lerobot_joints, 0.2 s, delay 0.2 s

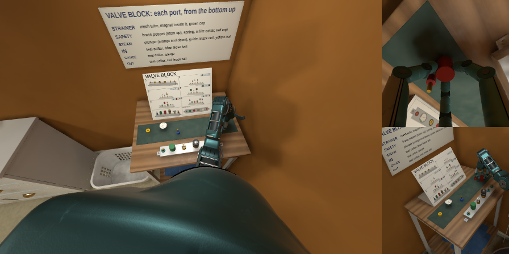R joints -4 32 81 -26 -83 -141, 598 -11 48, 0 0 -100, -78 62 0, 32, tips 0 -25 153, 21 12 153, -21 12 153. Torso joints 693. Base. Head 20 57. Camera 96 24 725, 51 18 -84, 34 -94 0
{"j1.pos": -4.0, "j2.pos": 32.1, "j3.pos": 81.3, "j4.pos": -25.9, "j5.pos": -82.8, "j6.pos": -141.3, "grip.pos": 22, "thumb_x.pos": 0.0, "thumb_y.pos": -24.7, "thumb_z.pos": 152.9, "index_x.pos": 20.8, "index_y.pos": 12.0, "index_z.pos": 152.9, "middle_x.pos": -21.0, "middle_y.pos": 12.1, "middle_z.pos": 153.1, "t1.pos": 693.3, "forward.pos": 0.0, "left.pos": 0.0, "turn_left.pos": 0.0, "pan.pos": 19.7, "tilt.pos": 57.0}

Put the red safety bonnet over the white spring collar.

{"j1.pos": -4.0, "j2.pos": 31.9, "j3.pos": 81.3, "j4.pos": -25.9, "j5.pos": -82.6, "j6.pos": -141.2, "grip.pos": 10, "thumb_x.pos": 0.0, "thumb_y.pos": -13.6, "thumb_z.pos": 147.7, "index_x.pos": 6.6, "index_y.pos": 3.9, "index_z.pos": 145.6, "middle_x.pos": -6.7, "middle_y.pos": 4.0, "middle_z.pos": 145.9, "t1.pos": 706.0, "forward.pos": 0.0, "left.pos": 0.0, "turn_left.pos": 0.0, "pan.pos": 19.6, "tilt.pos": 57.0}
